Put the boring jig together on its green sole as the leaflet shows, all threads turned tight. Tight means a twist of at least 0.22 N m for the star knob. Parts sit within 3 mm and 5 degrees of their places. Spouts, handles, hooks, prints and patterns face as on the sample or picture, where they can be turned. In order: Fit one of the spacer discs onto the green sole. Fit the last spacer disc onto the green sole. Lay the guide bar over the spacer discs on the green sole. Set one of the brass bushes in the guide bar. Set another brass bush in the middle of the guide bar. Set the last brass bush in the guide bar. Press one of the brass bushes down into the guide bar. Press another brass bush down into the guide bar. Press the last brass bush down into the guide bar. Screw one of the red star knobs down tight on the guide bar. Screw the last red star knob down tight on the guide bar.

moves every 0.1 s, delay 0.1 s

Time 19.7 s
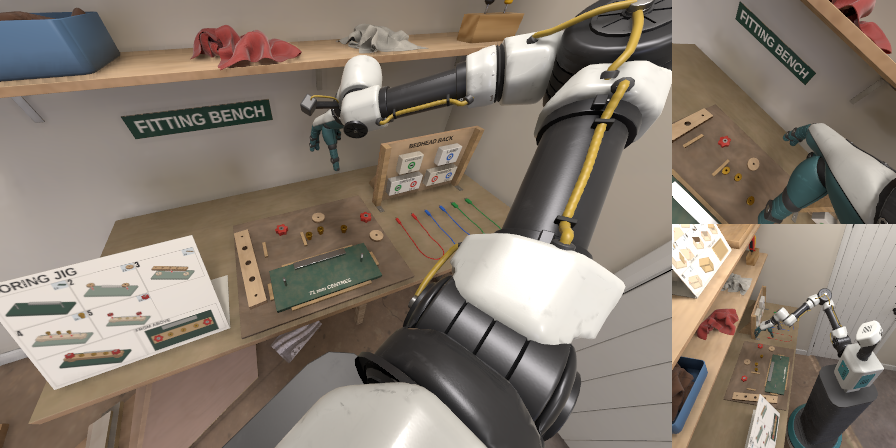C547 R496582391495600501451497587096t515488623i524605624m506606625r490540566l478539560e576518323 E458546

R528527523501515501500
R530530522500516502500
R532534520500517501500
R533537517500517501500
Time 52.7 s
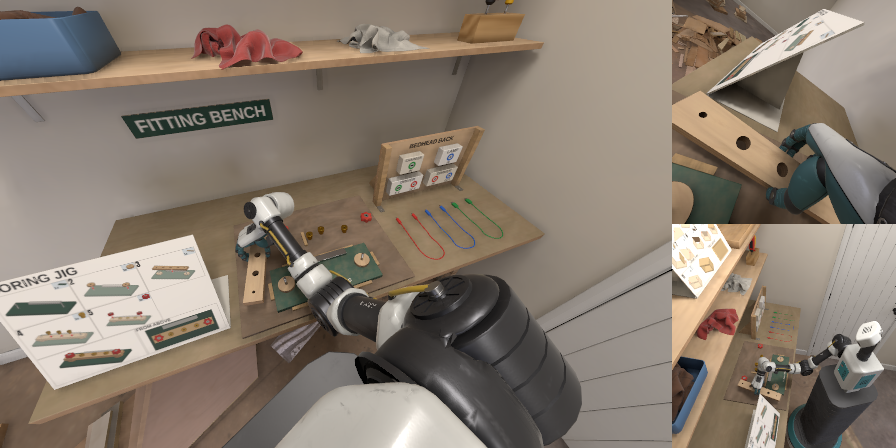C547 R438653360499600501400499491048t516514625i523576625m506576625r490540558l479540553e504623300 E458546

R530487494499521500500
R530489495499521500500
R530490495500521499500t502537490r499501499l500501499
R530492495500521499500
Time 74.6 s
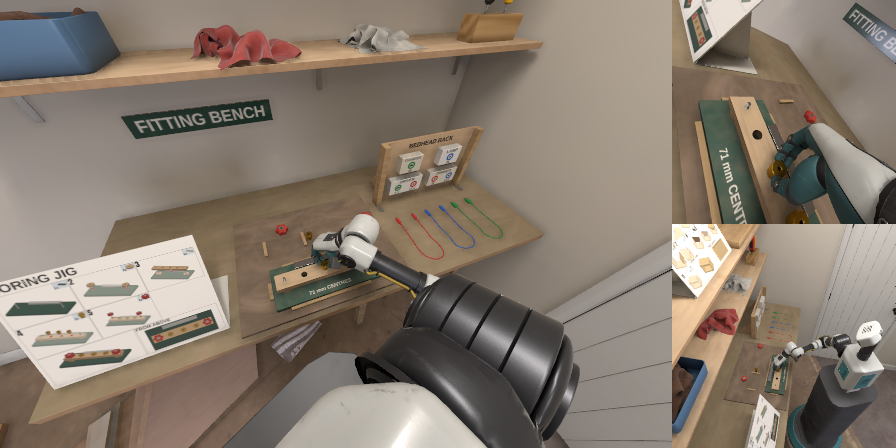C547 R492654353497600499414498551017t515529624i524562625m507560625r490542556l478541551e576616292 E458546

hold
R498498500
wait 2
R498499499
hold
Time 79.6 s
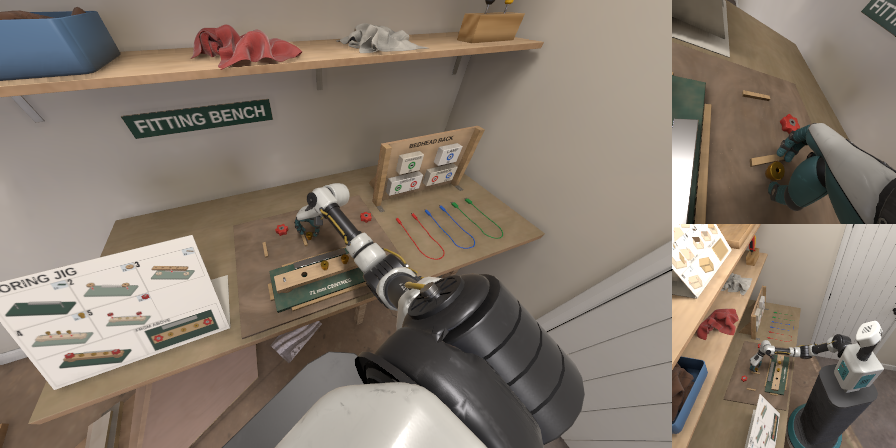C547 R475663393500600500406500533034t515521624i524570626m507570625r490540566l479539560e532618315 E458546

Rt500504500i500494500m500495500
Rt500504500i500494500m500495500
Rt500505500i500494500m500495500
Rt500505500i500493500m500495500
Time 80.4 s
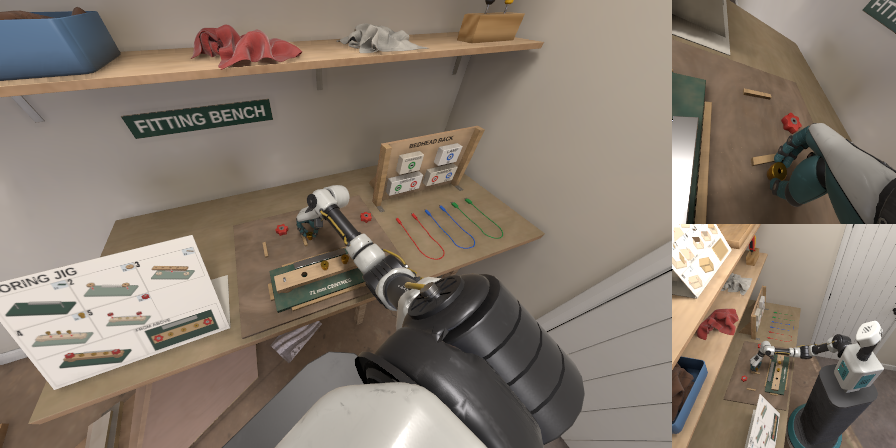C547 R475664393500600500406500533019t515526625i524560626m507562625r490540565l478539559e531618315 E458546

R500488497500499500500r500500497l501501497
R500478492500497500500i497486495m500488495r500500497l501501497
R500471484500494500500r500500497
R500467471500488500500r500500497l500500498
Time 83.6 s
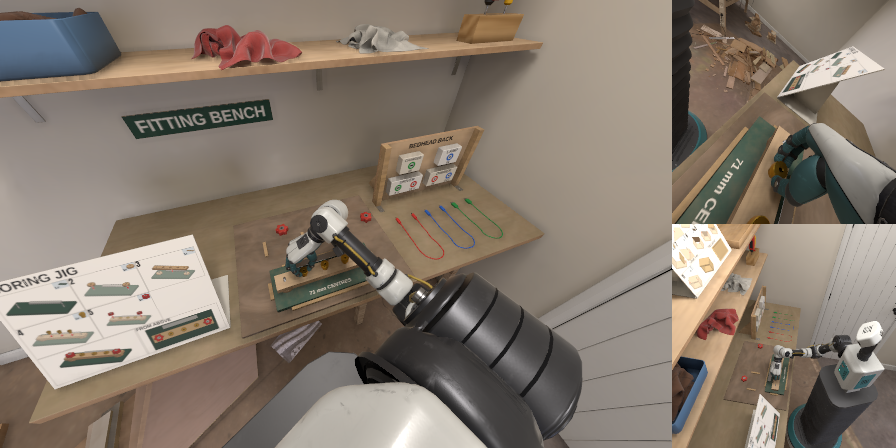C547 R475654346498600500407498464017t515529624i524560625m506561625r490542556l478542551e548625301 E458546

hold
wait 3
R499498499t502521493i498489496m500490496r500501500
Rt501508498i499496499m500496499
Rt500499500i500501500m500501500r500499500
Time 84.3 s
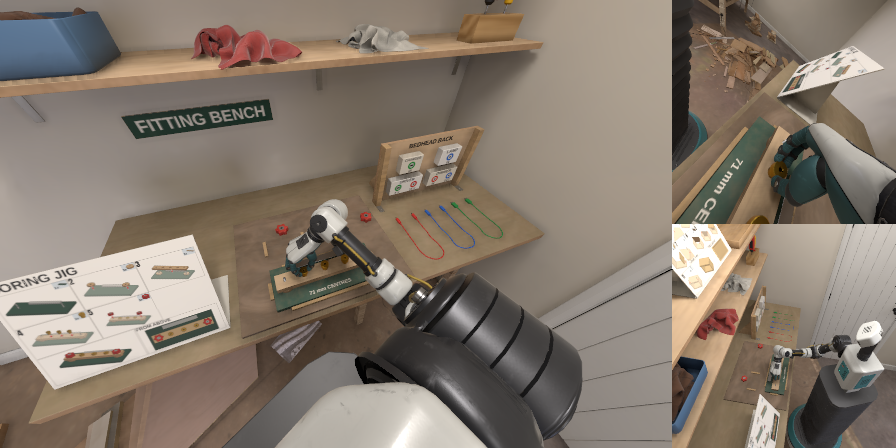C547 R475654346499600500407499464017t515529624i525560626m506562625r490542556l478542551e548625301 E458546

R500496499t500497500i500503500m500503500r500499500
R500491500t500496500i500504500m500505500
R499485500501500499500t500492500i500511500m500509500r500499502l501498502
R499483501t500495500i499509500r500499506l501498505
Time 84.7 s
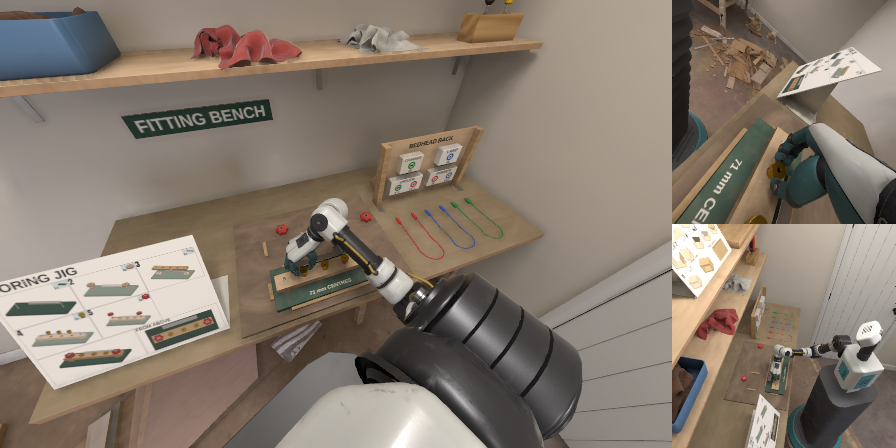C547 R475651346499600500407499464029t515524624i525566626m506568626r490541557l478541551e548625302 E458546

R499485500500500499500t500498500l500498505
R500490500i499501500m500501500
Rr500500502l500500502
Rr500500502l501500502
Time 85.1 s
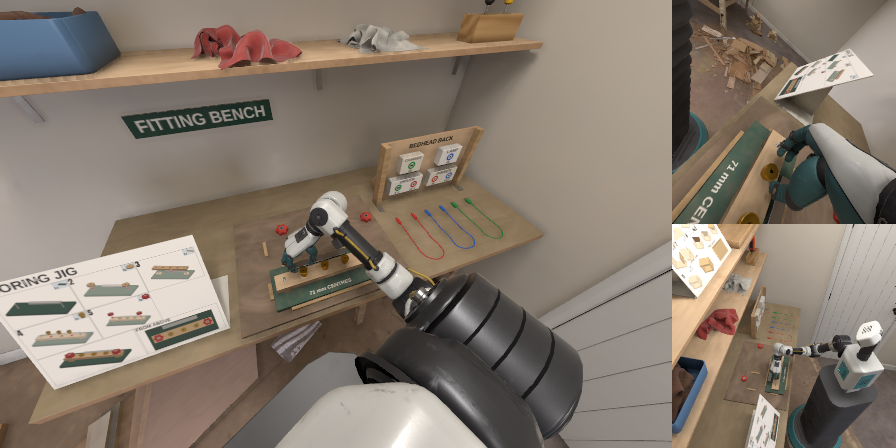C547 R475647346500600500407500464036t515521624i524572626m506572626r490540563l479539557e548624304 E458546

Rr500500502
Rr500500502l500500502
Rr500500502
hold
R499499499
hold
R499499500
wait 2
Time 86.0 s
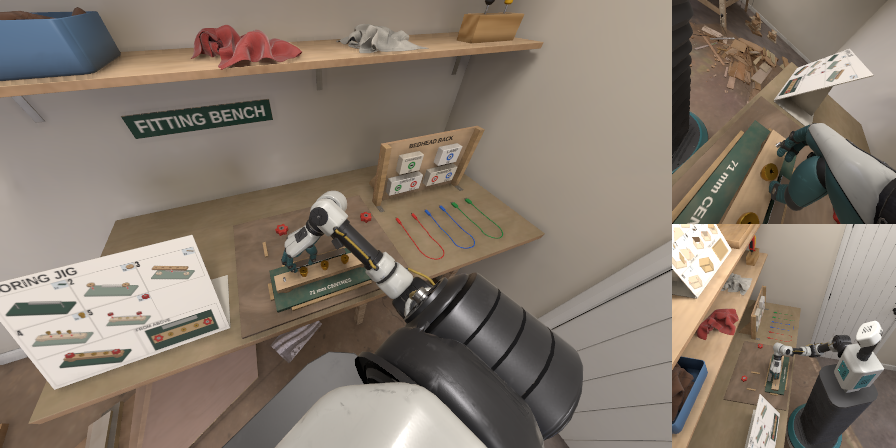C547 R475648347500600500407500464036t515521624i524572626m506572626r490540566l478539559e548624304 E458546

hold
Rt504502501i500504500m501501500
Rt529516498i502522499m501512502r500499507l501500501
Rt548536485i503544492m500535503r498507532l500499514
Rt546554468i503560475m499564488r493547553l492521540
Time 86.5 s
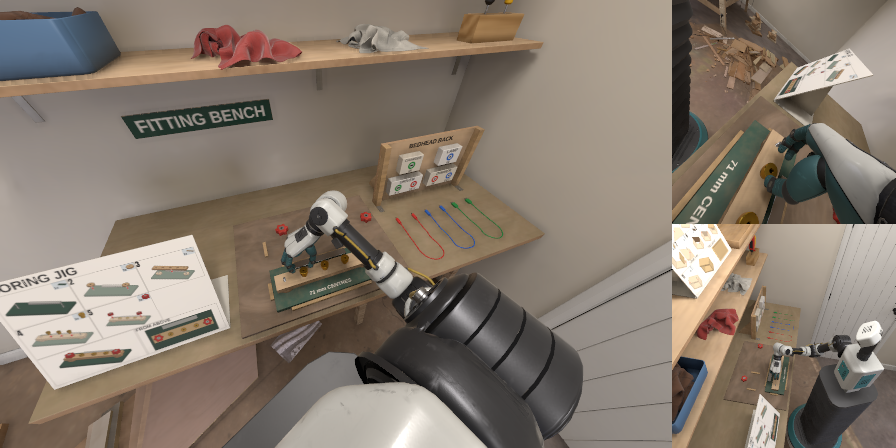C547 R475648347500600500407500464040t544536622i526595625m507587629r491539577l479538563e548624304 E458546

Rt519561457i501546474m498563476r491592533l481565537
Rt494549463i500523483m498541476r494590501l479578512
Ri500509491m499515488r500553481l487558488
Rt491508496i499500500m499501499l498517490
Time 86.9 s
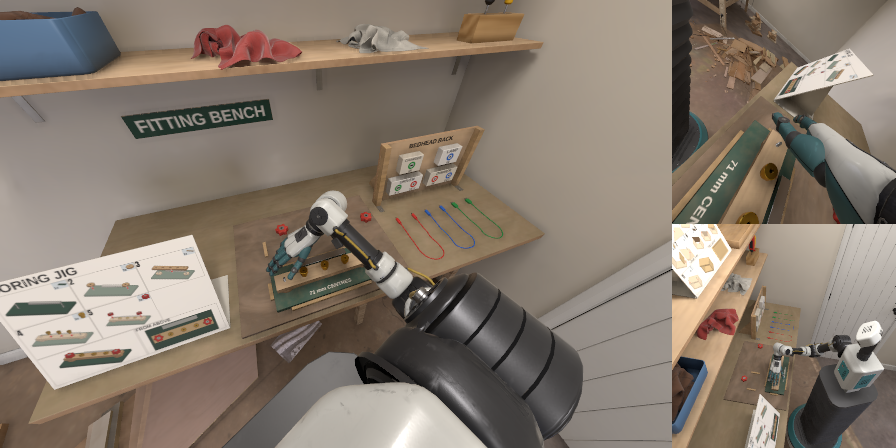C547 R475648347500600500407500464032t565597578i527640601m505649606r482631610l459607598e548624304 E458546

Rt497493506i493479518m499482512r501495503l501503497
Rt494478513i490445529m499429517r502455517l503481510
Rt483465511i493419522m501402483r505413497l511442506
Rt471457500i497431507m503421456r507416460l517427479
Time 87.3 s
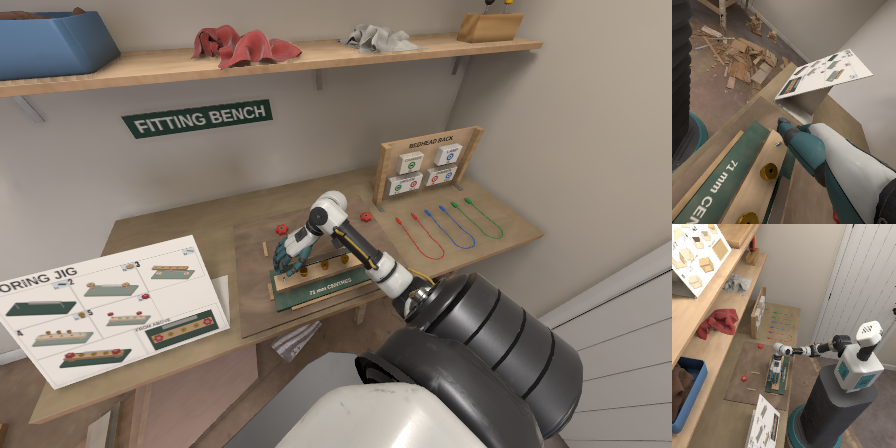C547 R475648347500600500407500464000t551582588i517586628m504577620r484588620l464591603e548624304 E458546

Rt472463495m502466455r506452449l514447461
Rt482479494r502488466l509482466
Rt490489497i500499500m500499493l503498486
Rt494496497i499505501r500500496l501499494
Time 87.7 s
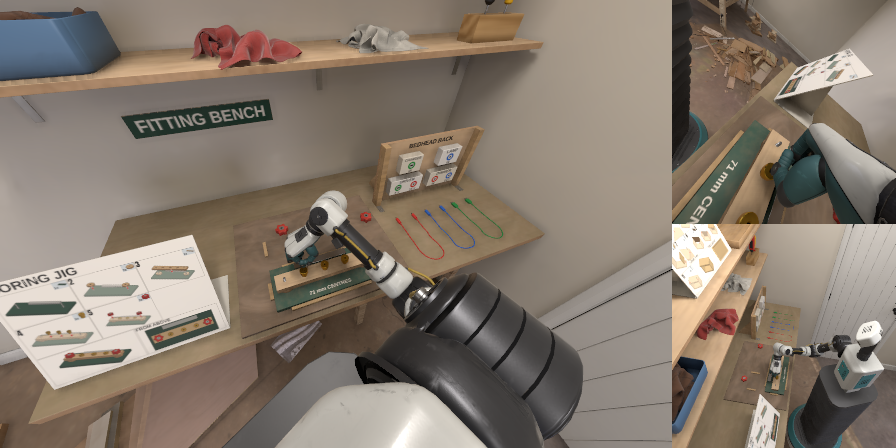C547 R475648347500600500407500464000t528547585i517547624m506544575r490540568l478539564e548624304 E458546

R499500498t495497497i500501500l500500496
R499502498t497499497i500499499
R499504498i500497499
R499505498
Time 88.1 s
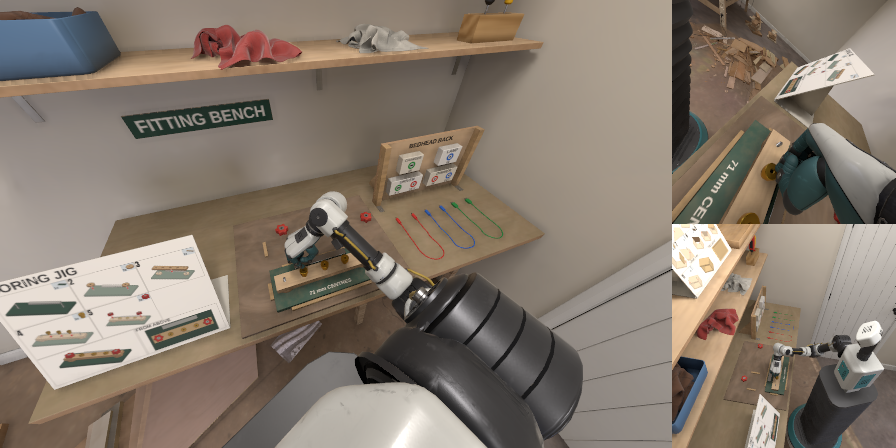C547 R475649346500600500407500464000t522544581i517547624m506543574r490540566l478538560e548624303 E458546

R499505498
R499505499
R500505499
R500505499
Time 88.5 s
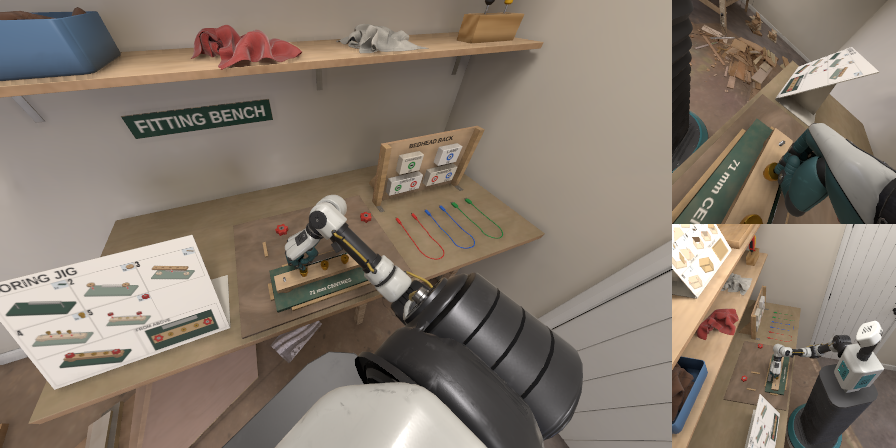C547 R475651346500600500407500464000t521544581i518545623m506543574r490540566l478539560e547625302 E458546

R500505499
R499505499i500501501
R500507500
R500509500500500499500
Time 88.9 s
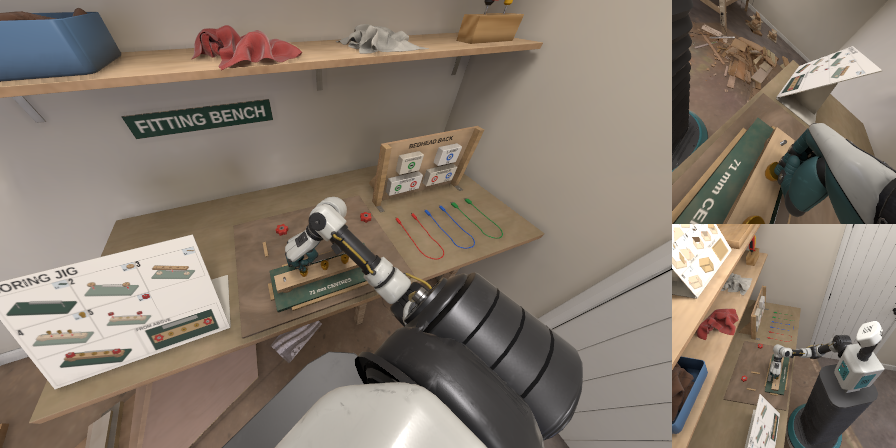C547 R475653347499600500407500464000t521544581i518543623m506543574r490540566l478539560e547625302 E458546

R501509500i499505502
R501510500i499506502
R501511500i498507502
R500511499
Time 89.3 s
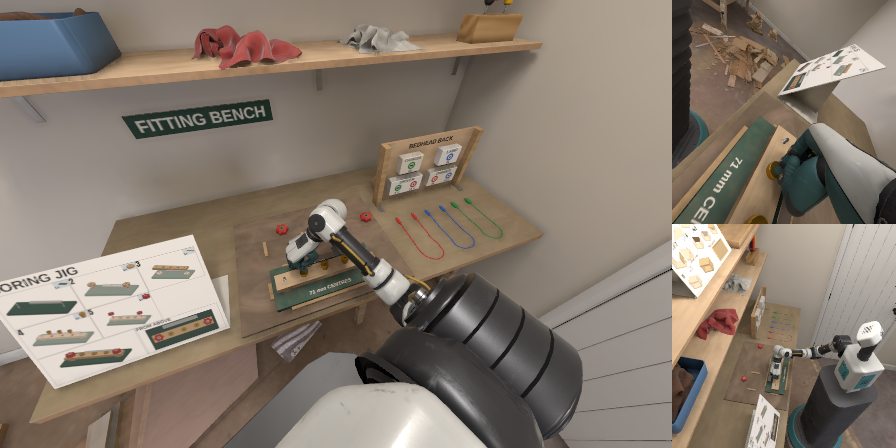C547 R475655347500600500407500464000t521544581i518544623m506543574r490540566l478539560e546626301 E458546

R500511499i498508503
R500512499i498510503
R501514500
R502517500i498512504
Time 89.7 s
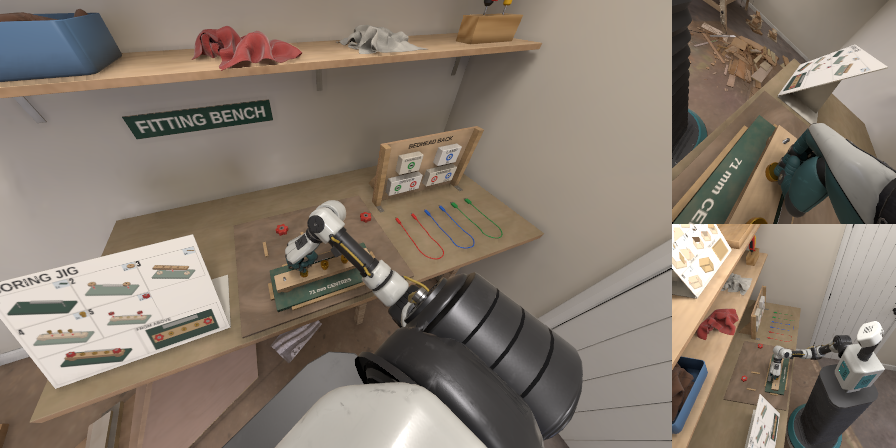C547 R474655347499600501407499464000t521544581i518542622m506543574r490540566l478539560e545626301 E458546

R503519500i497514505
R504521500
R499500502500500500500i497517506
Ri497519506
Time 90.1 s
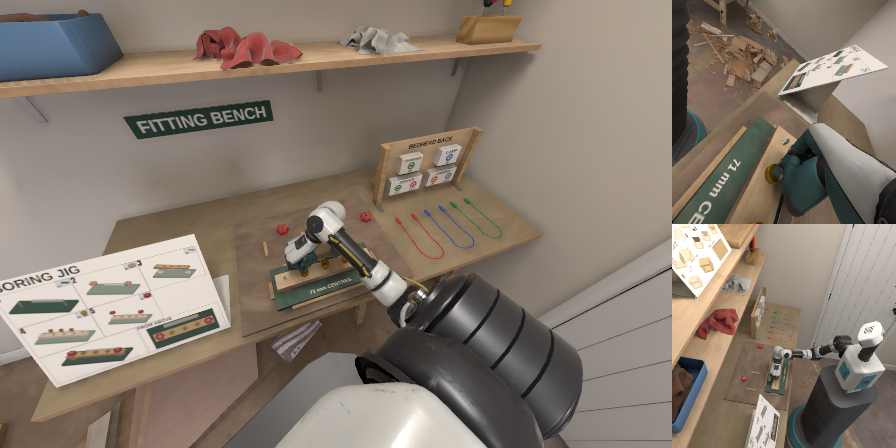C547 R474655348500600501407500464000t521544581i518542622m506543574r490540566l478539560e545626302 E458546

Ri497518505
hold
hold
R499493499i497515503
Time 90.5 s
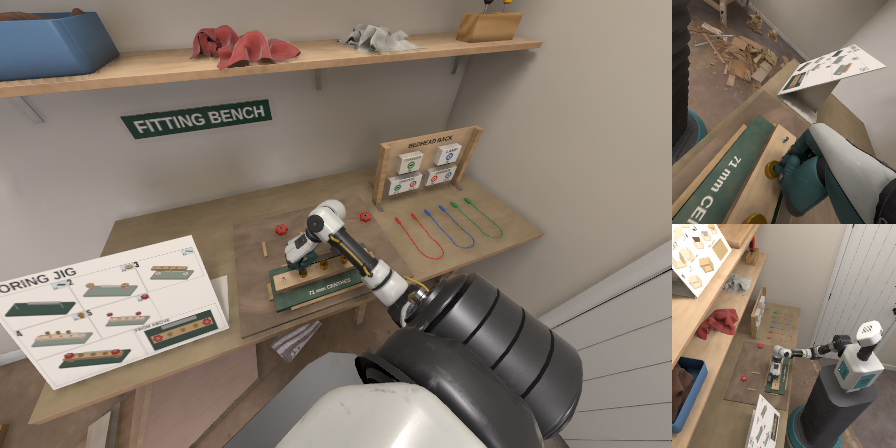C547 R474655347499600501407500464000t521544581i518546624m506543574r490540566l478539560e545626300 E458546

R503484501
R517478507i499506501
R530479511i501495499
R538488512i501494498
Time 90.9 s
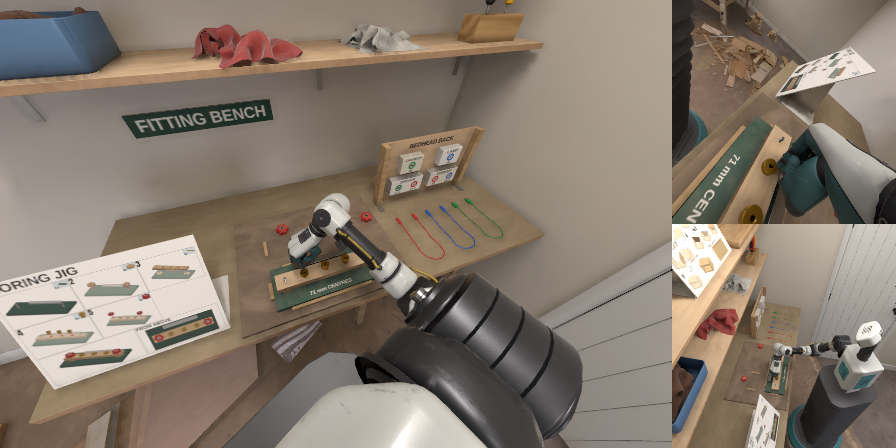C547 R481648349499600501407500464000t521544581i516552626m506543574r490540566l478539560e557620306 E458546

R536497511i501496499
R526504508
R515506505i500499500
R506504502
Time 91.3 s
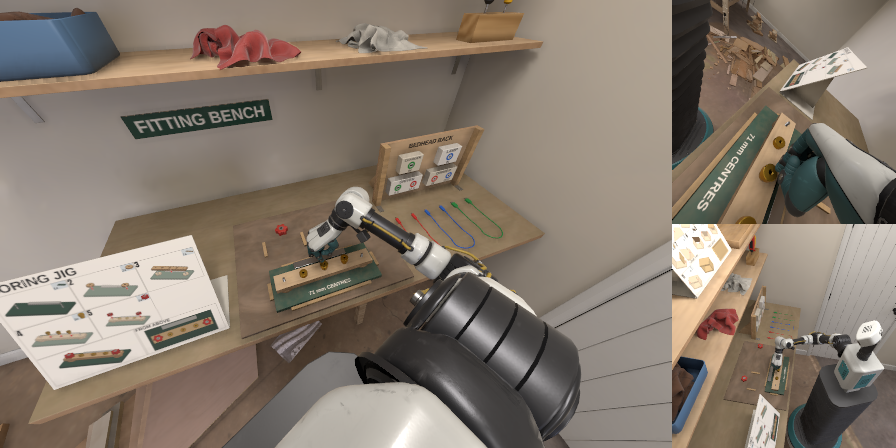C547 R491649353499600501407499464000t521544581i517548625m506543574r490540566l478539560e570609310 E458546

hold
hold
hold
R498500499
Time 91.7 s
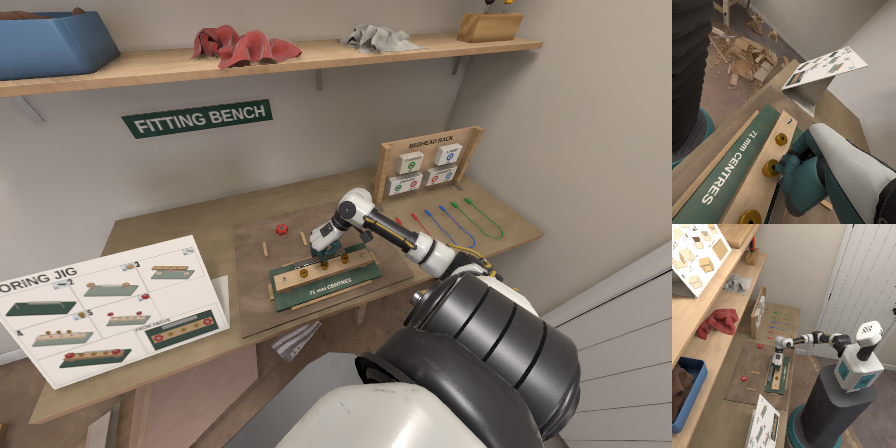C547 R492650353499600501407499464000t521544581i517548625m506543574r490540566l478539560e571608310 E458546

R497501497499500499500
R496502496
R497503497
R498504499500500499500
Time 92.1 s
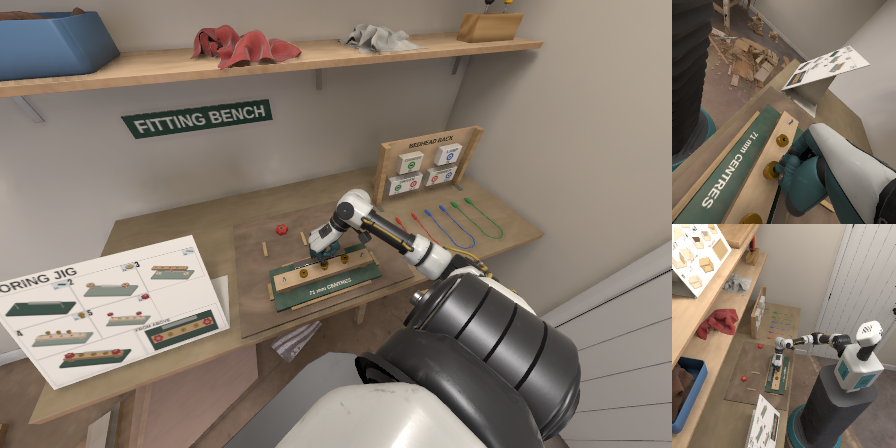C547 R491651352500600500407500464000t521544581i517548625m506543574r490540566l478539560e569610309 E458546

R499505499
R500505499
R500507500
R500509500i500502501
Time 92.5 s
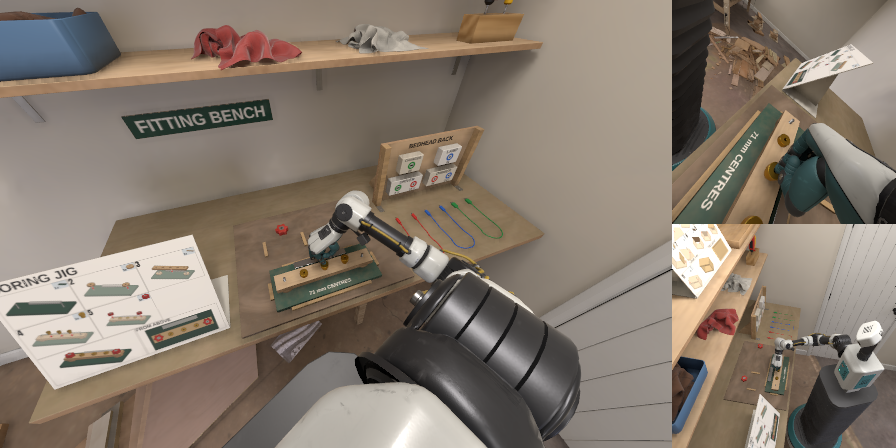C547 R491652353500600500407500464000t521544581i517546624m506543574r490540566l478539560e568612309 E458546

R501510500
R501511500i499504501
R501511500
R501511499
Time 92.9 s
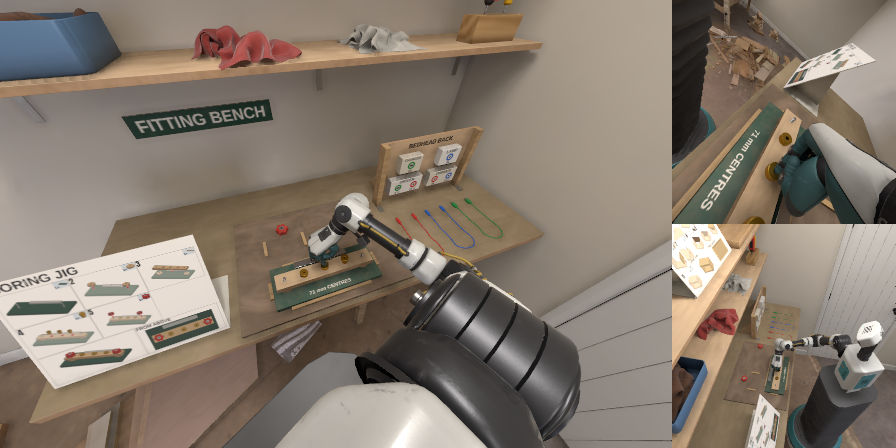C547 R491655353500600500407500464000t521544581i518545623m506543574r490540566l478539560e567613308 E458546

R501511499
R501511499i499507502
R502513499i498509503
R502516500
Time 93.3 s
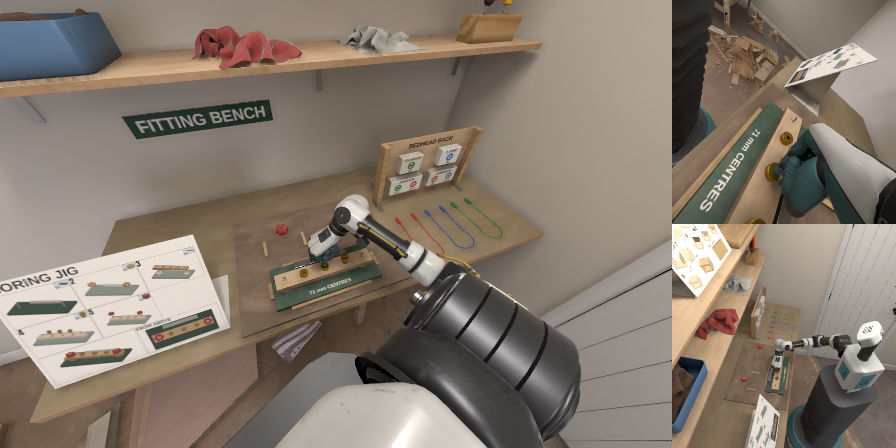C547 R490655353499600500407499464000t521543581i518543623m506543574r490540566l478539560e566614308 E458546

R502518500
R504521500i498509503
R499500502500500500500
hold
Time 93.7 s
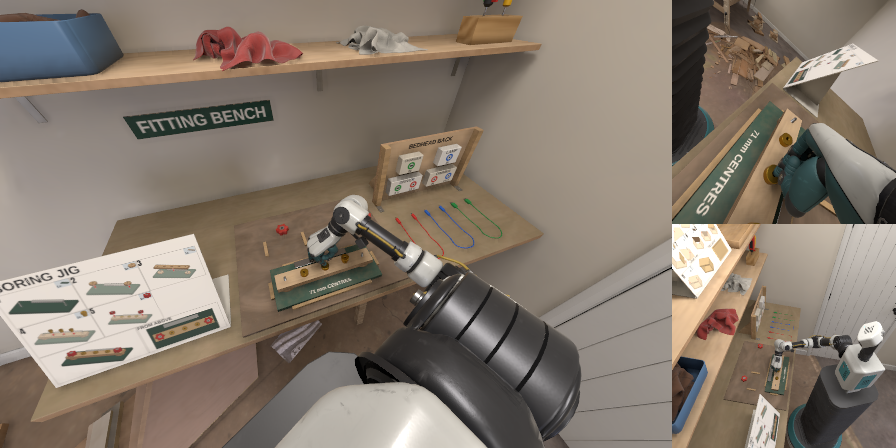C547 R490655354500600500407500463000t521544581i518543623m506543574r490540566l478539560e566614309 E458546

Ri498512504
Ri498510503
Ri498510503
hold
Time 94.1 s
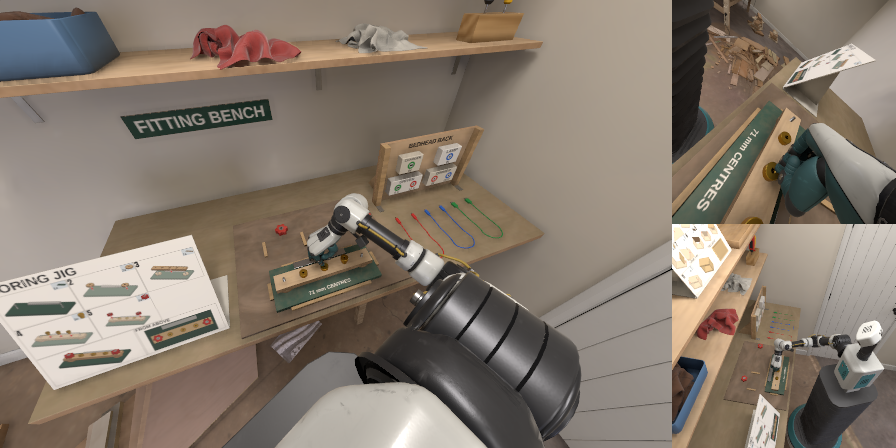C547 R490655353499600500407499463000t521544581i517548624m506543574r490540566l478539560e566614308 E458546

R500496499
R503487500
R514480505i499503501
R528477510i501495499
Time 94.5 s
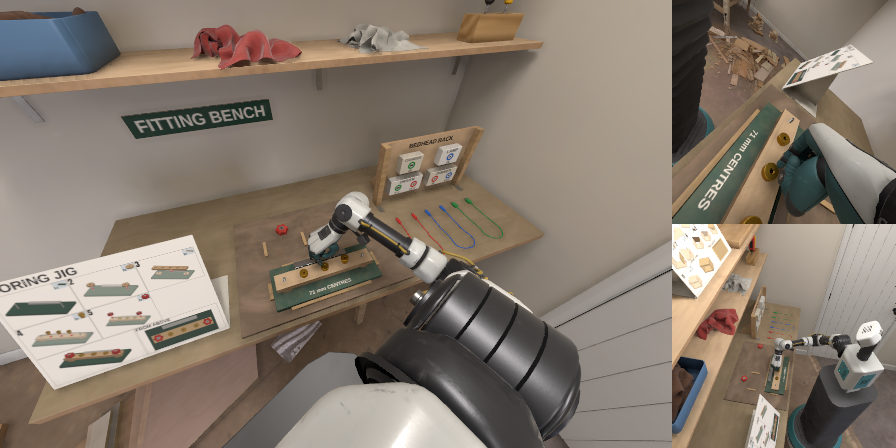C547 R492651354499600500407499463000t521544581i516556627m506543574r490540566l478539560e571609310 E458546

R536485513i501493498
R537495513500501500500i501494498
R529503510
R519506506i500499500
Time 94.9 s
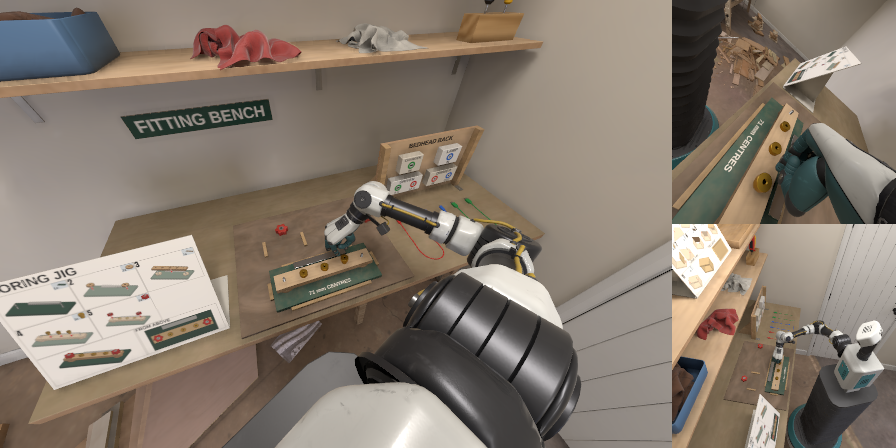C547 R506648359499600500407499464000t521544581i517548624m506543574r490540566l478539560e584587316 E458546

R509505503
Ri500499500
hold
hold
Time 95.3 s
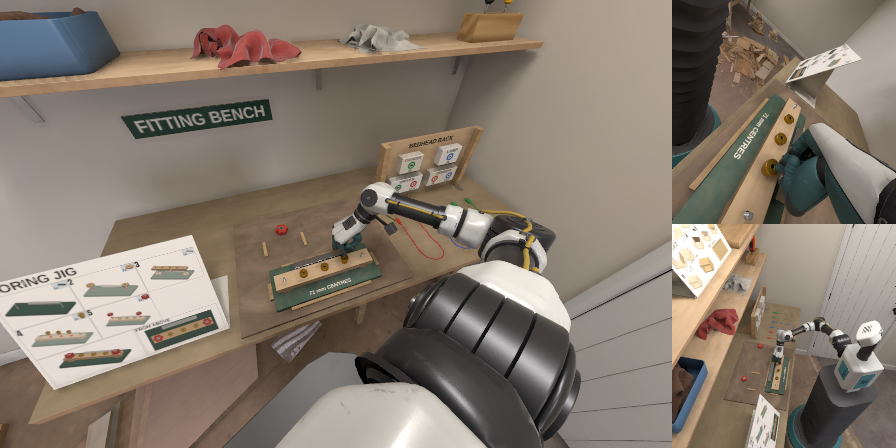C547 R508650360499600500407499464000t521544581i517548625m506543574r490540566l478539560e586585316 E458546

R499499498
R498500497
R497501495499500499500
R497503495
R498504497
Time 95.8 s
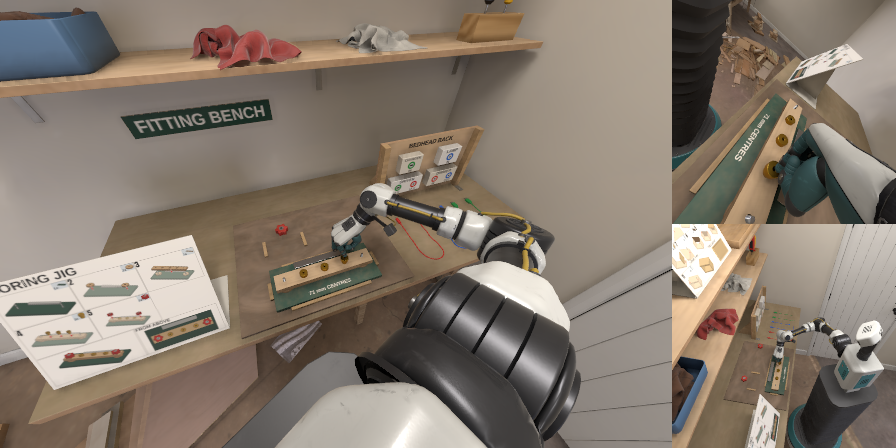C547 R508650358500600499407500464000t521544581i517548625m506543574r490540566l478539560e585587315 E458546

R499505499
R500505500
R500505500
R500507500
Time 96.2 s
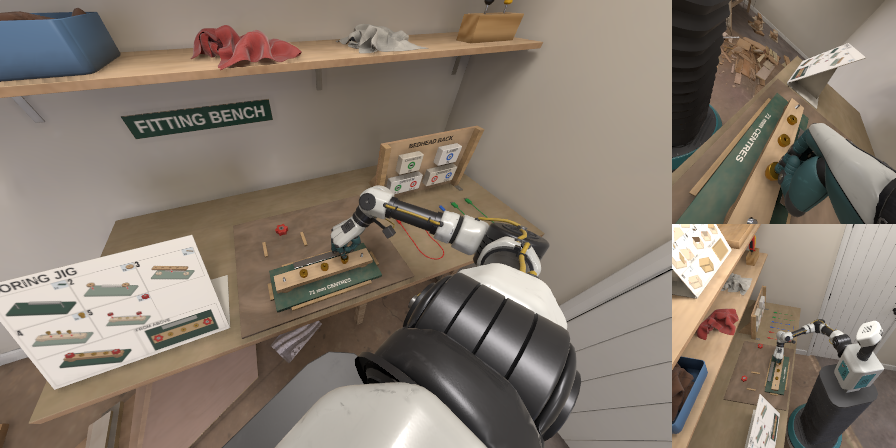C547 R508652358500600499407499464000t521544581i517546624m506543574r490540566l478539560e584590315 E458546

R500508500i500502501
R501510500
R501510500500500499500i499504501
R501510500
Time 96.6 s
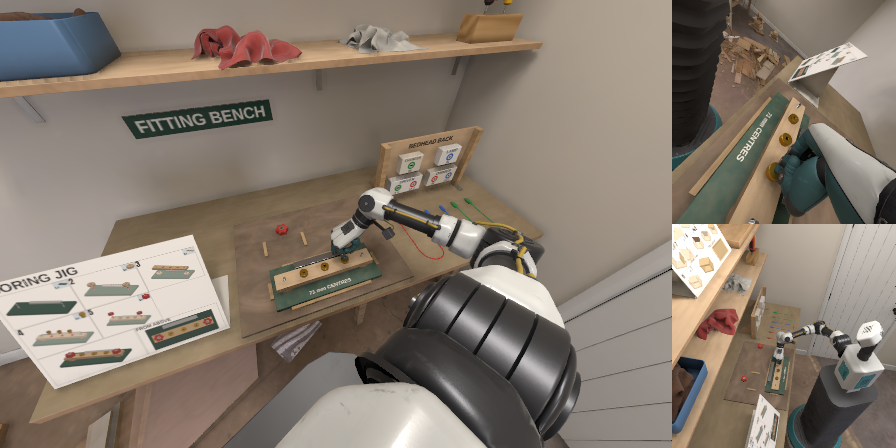C547 R508654359499600499407499464000t521544581i518545624m506543574r490540566l478539560e583593314 E458546

R501510500
R501511500
R501512499
R502514500i499508503
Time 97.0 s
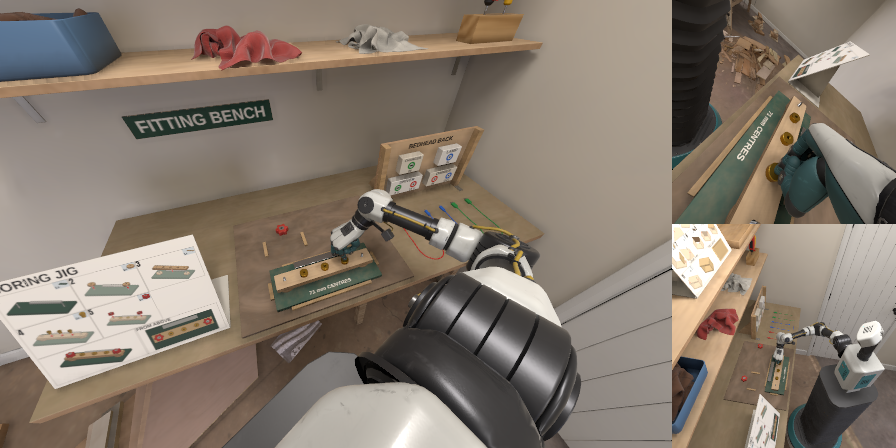C547 R507655359499600500407499464000t521543580i518544623m506543574r490540566l478539560e583594314 E458546

R503516500i498509503
R504519500
R504521500
R500500502500500500500i498510503
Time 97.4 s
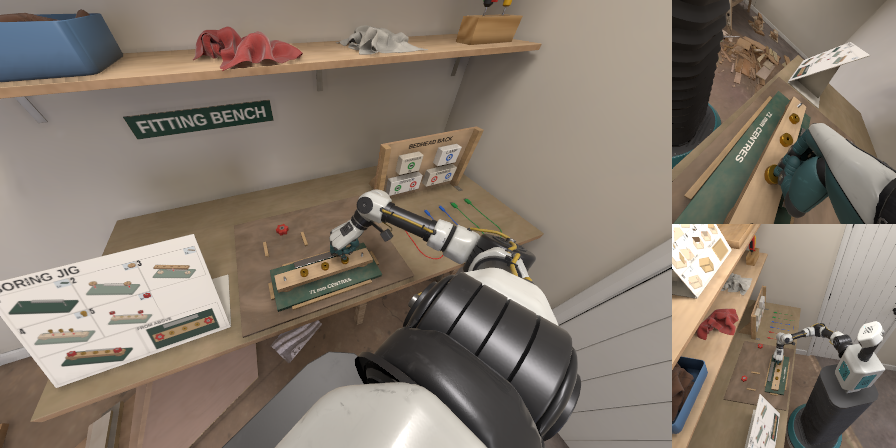C547 R507655360499600500407499464000t521543581i518541622m506543574r490540566l478539560e582597315 E458546

R499500502
Ri498510503
Ri499507502
hold
